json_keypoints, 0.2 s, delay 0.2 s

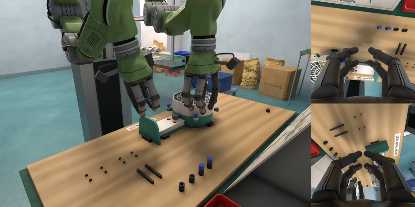R 475 -175 148, 8 26 -96, -96 29 0, 3, tips 18 -10 146, 18 10 147, -18 10 146, -18 -10 146. L 560 -51 145, 3 1 -100, 9 -100 -1, 23, tips 19 19 147, 18 -19 147, -18 -19 146, -18 19 146. Base. Camera 853 -475 351, -70 61 -37, 67 75 -2
{"right": {"points": [466.2, -206.0, 264.1, 486.4, -178.7, 148.4, 464.1, -171.8, 148.5], "thumb": [18.0, -9.7, 146.0], "index": [18.4, 9.7, 146.5], "middle": [-18.4, 9.6, 146.4], "ring": [-18.4, -10.0, 146.3]}, "left": {"points": [557.2, -52.6, 264.8, 562.2, -72.6, 144.7, 558.6, -30.1, 145.0], "thumb": [18.5, 19.3, 146.5], "index": [18.4, -19.3, 146.5], "middle": [-18.4, -18.6, 146.5], "ring": [-18.4, 18.6, 146.3]}, "base": [0.0, 0.0, 0.000]}

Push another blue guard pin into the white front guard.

{"right": {"points": [467.8, -240.6, 265.1, 479.9, -201.3, 151.7, 456.5, -200.7, 151.9], "thumb": [18.0, -9.8, 146.1], "index": [18.4, 10.0, 146.7], "middle": [-18.4, 9.8, 146.5], "ring": [-18.4, -10.2, 146.4]}, "left": {"points": [587.7, -76.1, 201.7, 601.5, -106.6, 84.5, 620.4, -68.4, 84.5], "index": [18.4, -19.3, 146.6], "middle": [-18.4, -18.7, 146.4], "ring": [-18.4, 18.7, 146.3]}, "base": [0.1, 0.1, 0.000]}
